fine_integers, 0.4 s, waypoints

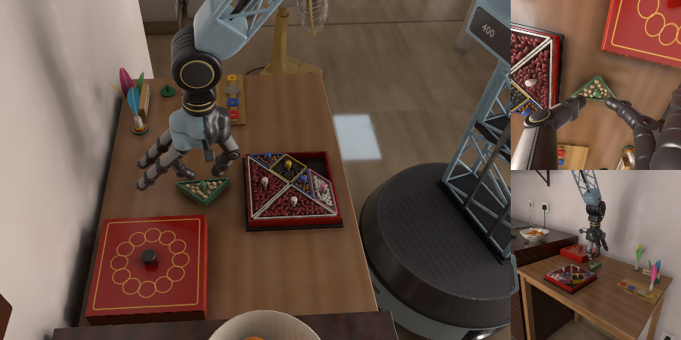R 808 -56 84, 4 -1 -100, 99 -14 4, 33, tips 0 -29 176, 30 125 157, 0 27 178, -30 121 161. Base. Camera 924 576 818, -23 -61 -76, -94 34 0
80806,-5564,8413,23514,20329,386,3261,0,-2916,17581,3034,12477,15672,0,2675,17829,-3034,12072,16053,0,0,0

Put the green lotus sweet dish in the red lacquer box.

81202,-5699,8195,23521,20229,490,3288,0,-2889,17578,3034,12436,15695,0,2754,17831,-3034,12372,15753,8,0,0
